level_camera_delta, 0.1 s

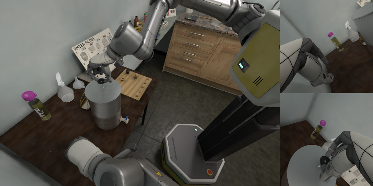R -137 394 422, -1 100 1, -99 -2 17, 13, tips 16 30 122, 18 71 124, 7 48 70, -11 45 62. L -157 487 152, -32 93 19, 80 38 -46, 16, tips 15 -28 134, 16 -74 135, 7 -46 80, -11 -44 71. Base. Camera 710, 6 73 68, 100 -9 0

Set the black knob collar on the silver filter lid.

R501508499499500501487t500505498i501495498m500500500r500500500 L500500500500500500501t500501500i500500500m500500500r500501499
